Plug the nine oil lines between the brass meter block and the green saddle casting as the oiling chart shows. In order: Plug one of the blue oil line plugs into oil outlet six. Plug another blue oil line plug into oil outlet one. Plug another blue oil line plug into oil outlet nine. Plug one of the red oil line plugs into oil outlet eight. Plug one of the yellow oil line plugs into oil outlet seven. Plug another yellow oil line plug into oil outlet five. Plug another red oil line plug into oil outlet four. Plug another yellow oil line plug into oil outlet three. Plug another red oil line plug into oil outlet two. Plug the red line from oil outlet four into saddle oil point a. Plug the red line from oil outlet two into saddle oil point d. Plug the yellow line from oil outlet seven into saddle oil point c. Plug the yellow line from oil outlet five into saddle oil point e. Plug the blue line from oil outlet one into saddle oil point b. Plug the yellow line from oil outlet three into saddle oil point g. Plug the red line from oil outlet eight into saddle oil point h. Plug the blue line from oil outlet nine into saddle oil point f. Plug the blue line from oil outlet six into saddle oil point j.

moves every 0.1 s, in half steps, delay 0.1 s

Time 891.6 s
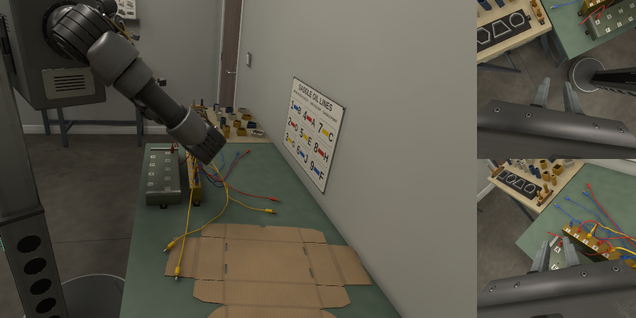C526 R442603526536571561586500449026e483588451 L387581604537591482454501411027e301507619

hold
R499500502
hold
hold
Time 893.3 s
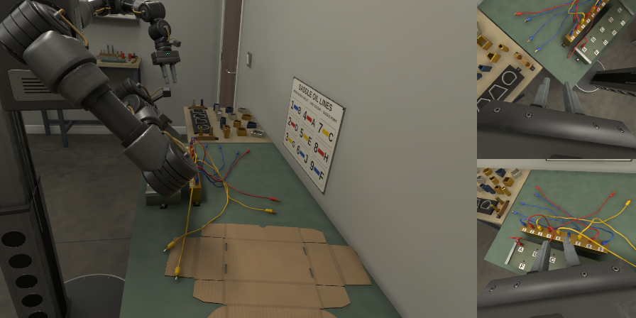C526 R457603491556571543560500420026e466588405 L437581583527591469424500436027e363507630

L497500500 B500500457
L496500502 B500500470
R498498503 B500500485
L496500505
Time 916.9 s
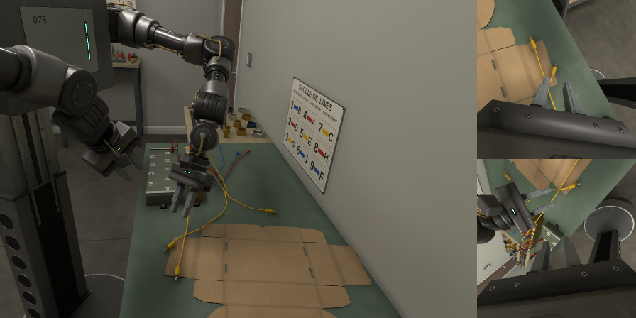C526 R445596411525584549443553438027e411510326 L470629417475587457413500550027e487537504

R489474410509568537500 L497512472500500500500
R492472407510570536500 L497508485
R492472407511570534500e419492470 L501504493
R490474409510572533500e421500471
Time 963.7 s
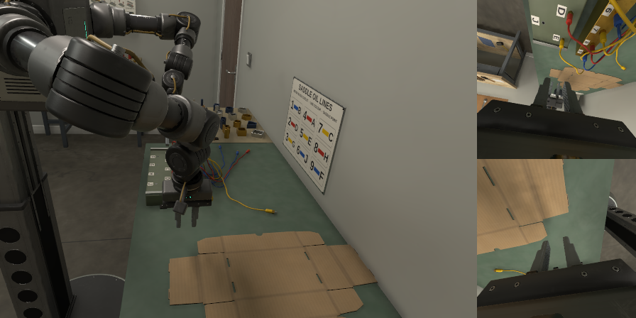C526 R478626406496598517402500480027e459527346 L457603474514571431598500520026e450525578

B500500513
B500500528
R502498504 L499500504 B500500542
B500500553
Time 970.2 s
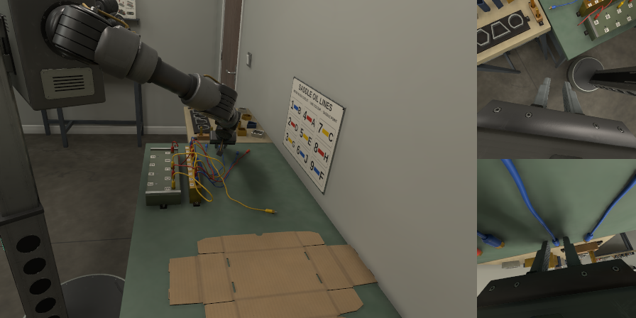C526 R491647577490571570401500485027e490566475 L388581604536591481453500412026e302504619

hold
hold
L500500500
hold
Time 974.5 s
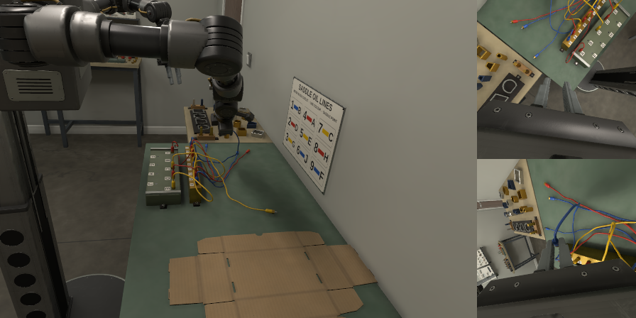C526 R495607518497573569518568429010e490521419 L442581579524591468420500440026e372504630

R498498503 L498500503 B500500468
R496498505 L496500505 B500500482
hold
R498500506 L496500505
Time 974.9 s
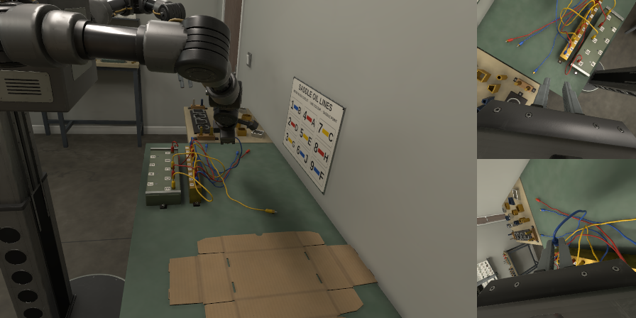C526 R499607504504573569511568427010e484521406 L453581570521591465414500448026e388504628

hold
hold
hold
hold
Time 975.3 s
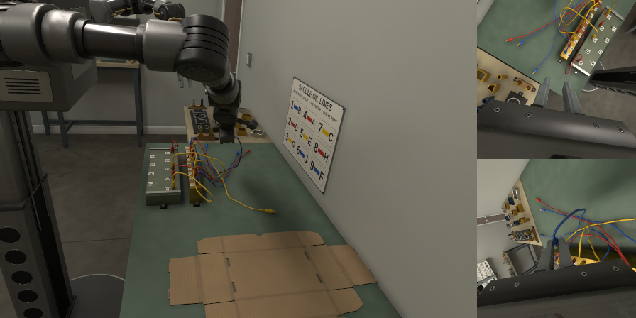C526 R499607505504573568511568427010e484521406 L452581571521591465414500448026e387504628

hold
hold
R478500498499484489500
R458502495498468476500e500506487
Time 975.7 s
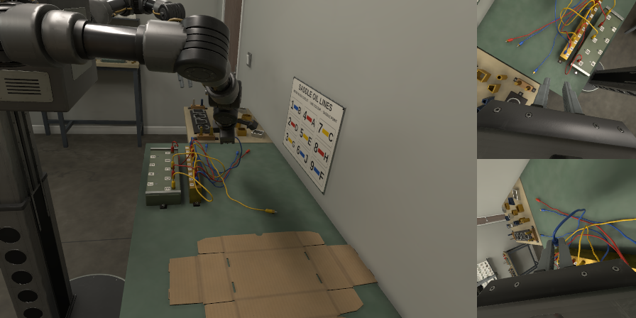C526 R499607505504573568511568427010e484521406 L453581570521591465414500448026e387504628

R442502493500454464500
R433502488501446460500e500504484
R429502490502444458500e500506484
R426502490502442458500e499502492 Le500502500
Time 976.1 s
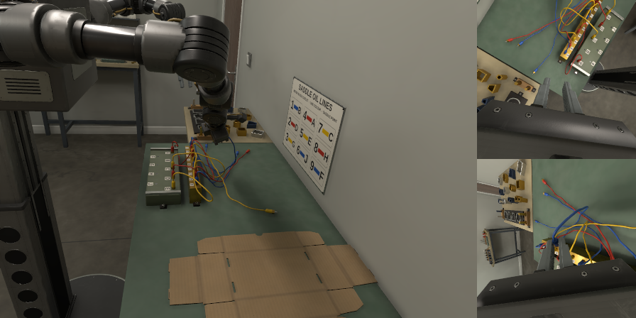C526 R488607503500573569549560437010e484521404 L453581570521591465414500448026e387504628

R428502492503442457500e500506490
R431502491505444458500e500512487
R428504492505442458500e501510496
R429502490508442458500
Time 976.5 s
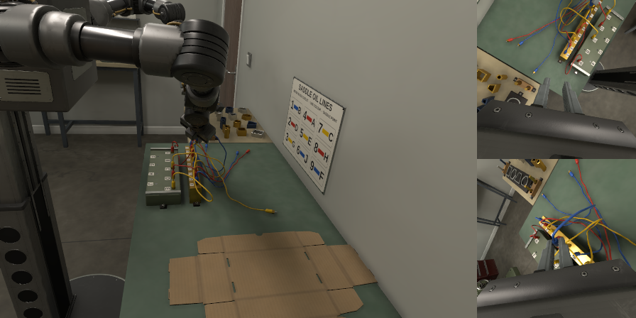C526 R472608501494572569587538468010e484523401 L453581571521591465414500448026e387505628

R426504490509444456500e499522494 Le502500501
R428512495509446459500e500530497
R447534506507460472500e498542519
R464552517504478485500
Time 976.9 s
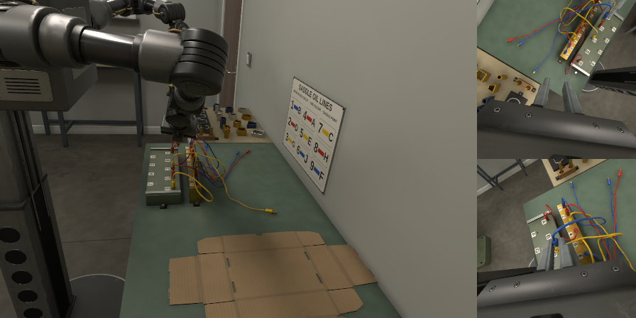C526 R456610500488571569599508510010e484527401 L452580570521591465414500448026e387505628

R482544516502490491500
R493528509
R498512506
R499506502
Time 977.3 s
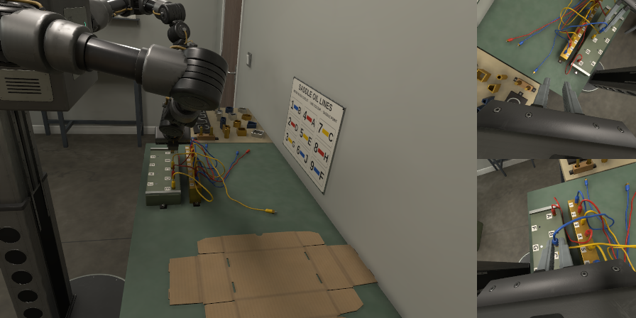C526 R451618503486571569598500520010e483536406 L453581571521591465414500448026e387505628

hold
hold
R500500500
hold
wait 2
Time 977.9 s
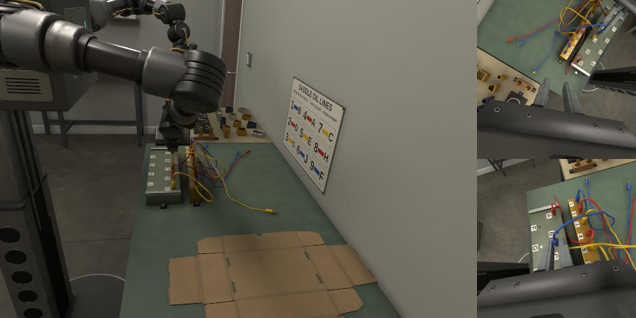C526 R451619503486571569598500520010e483537406 L453581571521591465414500448026e387505628

R496500518
R493502535
R490506548
R491512554
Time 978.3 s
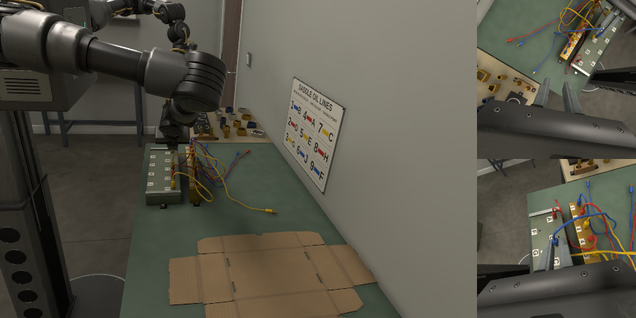C526 R450620508486571569598500520010e483537410 L453580570521591465414500448026e387505628

R491528544
R493542528e491532534
R496544512
R499538502
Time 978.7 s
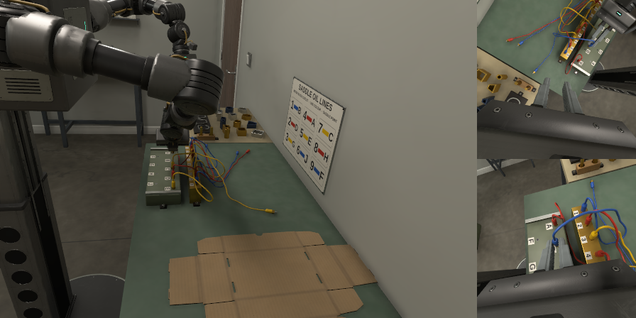C526 R448627517486571569598500520010e482543419 L453581571521591465414500448026e387505628

R500528497
R501516498
R500510500
R500508500
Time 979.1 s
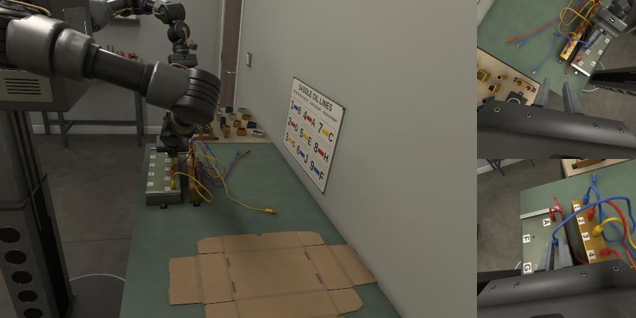C526 R448632516486571569598500520010e480548420 L453581570521591465414500448026e387505628

R500508500
R500508500
hold
hold
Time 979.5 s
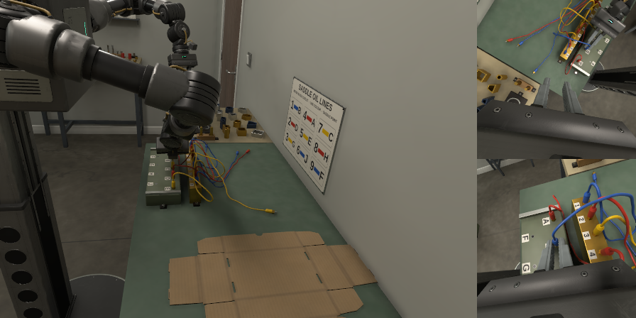C526 R448633516486571570598500520010e480549420 L452580570521591465414500448026e387505628

hold
R500506500
R500510500
R500514500
R500518500
R500520500
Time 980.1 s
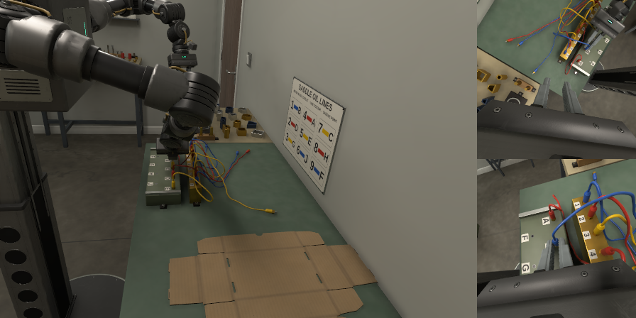C526 R448634516486570570598500520010e480550420 L452580570521591465414500448026e387505628

R500522500e494518501
R500518500e494522495
R500522500e491526498
R500526500e492524501
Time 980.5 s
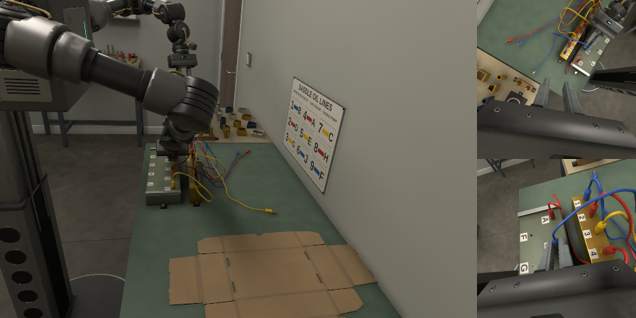C526 R448635516486570570598500520010e479552418 L452581570521591465414500448026e387505628

R502500501500500500500e500498503
R502502501496500499500e504488508
hold
hold
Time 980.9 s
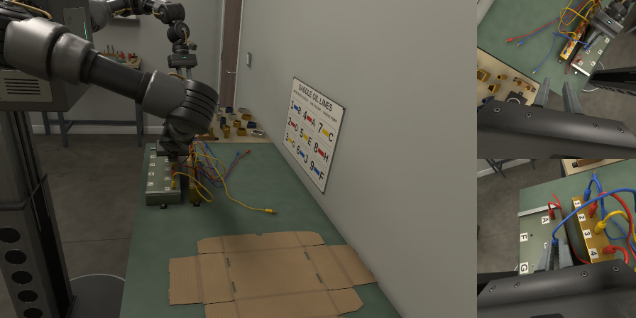C526 R448635516486570570598500520010e479553418 L453581571521591465414500448026e387505628

hold
hold
R500500500497502500500
hold
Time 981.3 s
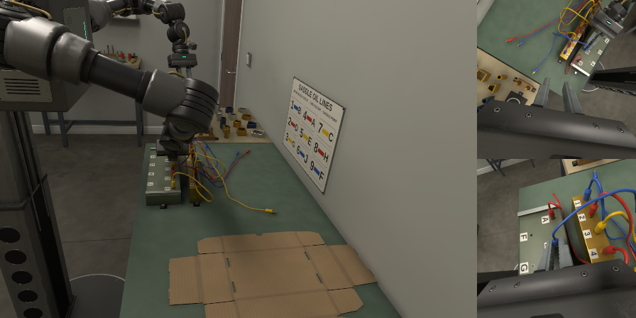C526 R448635516486570570598499520010e479553418 L452580570521591465414500448026e387505628

hold
hold
hold
hold
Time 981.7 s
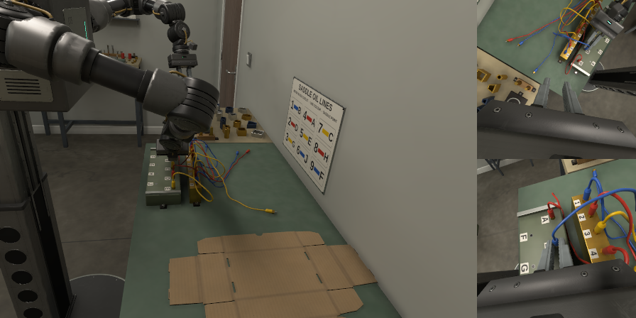C526 R448635516486571569598500519010e479552419 L452581571521591465414500448026e387505628

R500500500500498500510
R500500500500498500509
R500500500500500500500
hold
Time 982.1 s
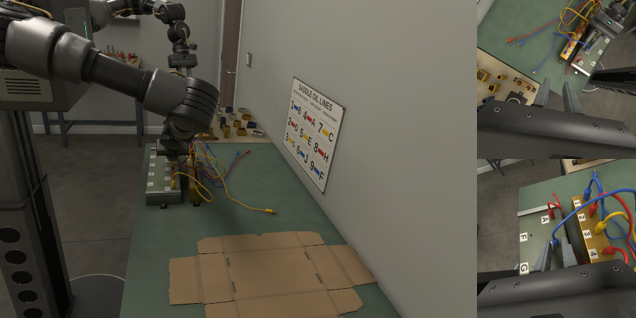C526 R448635516486571569598500520020e479552419 L453581571521591465414500448026e387505628

R501482488
R506454469
R518428458497498495507
R533410457491494485500
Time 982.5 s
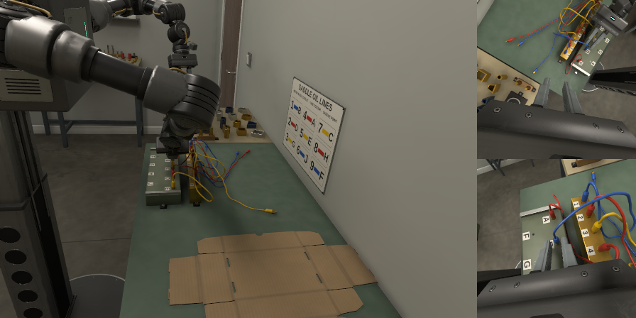C526 R449630513486571569598500520019e481549415 L453581571521591465414500448026e387505628

R561428451482484471500
R594476439469474455500e510386513
R617508429461468446500e504414521
R626520426455464444500e499442524
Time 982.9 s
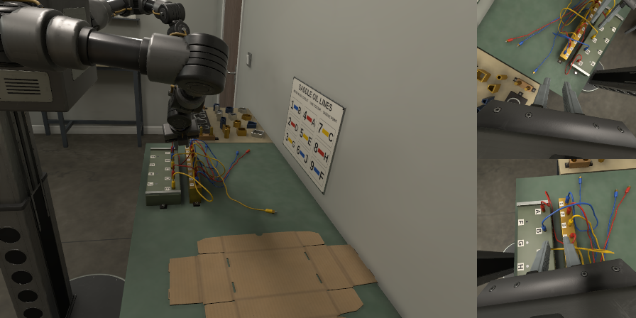C526 R462617502495581558593483532026e484526413 L452580570521591465414500448026e387505628

R626522423451462449500e497466526
R627520422449462452500e497478530
R631518414445462454500e497492530
R624516419444460458500e497508536
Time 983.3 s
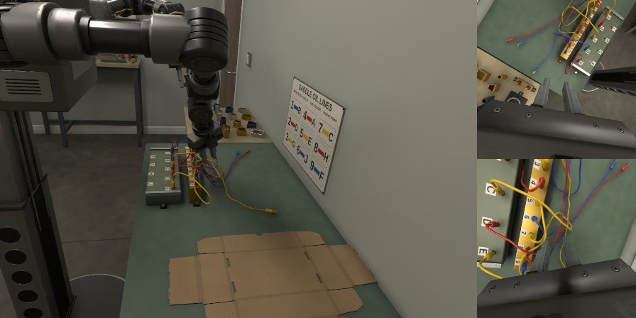C526 R489622486517594529569467564026e484517417 L452581571521591465414500448026e387505628

R626518421441460462500
R623518424439462468500
R614518432447470474500
R594520444464480482500
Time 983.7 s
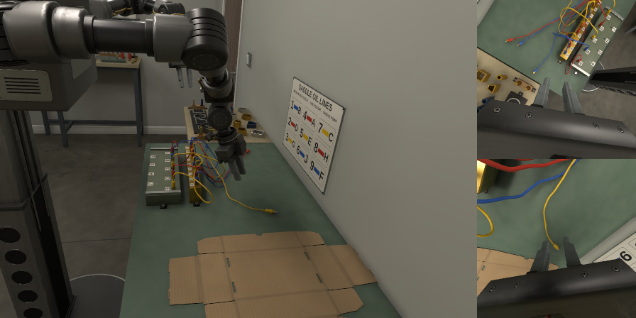C526 R516625469539592497538486591026e483519427 L453581570521591465414500448026e387505628

R573524456480488490500
R552526467492494497500
R533522477
R520512488
